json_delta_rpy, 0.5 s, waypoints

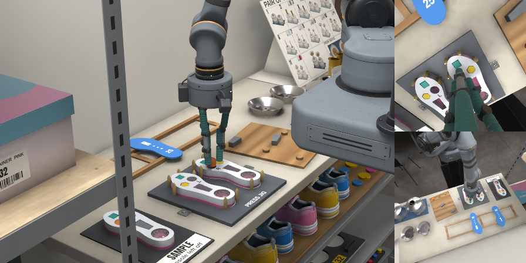R 425 40 58, -1 0 -100, 17 -99 0, 21. Camera -386 1154 740, 55 -73 -41, -80 -60 -2

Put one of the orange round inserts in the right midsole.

{"arm": {"position": {"x": 0.8, "y": 0.9, "z": -9.6}, "grip": 0.13}}
